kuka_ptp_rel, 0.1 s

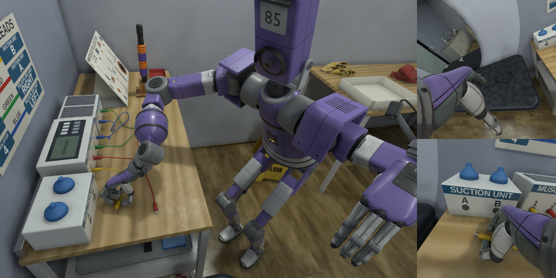R joints 105 43 -94 101 -151 67 -55, 625 -155 785, 29 33 -90, 75 -66 0, 14, tips 17 27 106, 17 67 107, 7 44 74, -10 40 66. L joints 35 94 50 113 99 -103 26, 372 390 1165, 0 0 -100, -100 0 0, 96, tips 15 12 123, 21 -106 124, 4 -106 125, -13 -107 122. Torso joints 340. Base. Camera 728 386 1517, -52 -57 -64, -78 62 8

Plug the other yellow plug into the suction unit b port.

R: PTP_REL {A1 -0.29, A2 -0.22, A3 -0.07, A4 -0.39, A5 -0.28, A6 -0.25, A7 0.13}
R: GRIP(13.7)
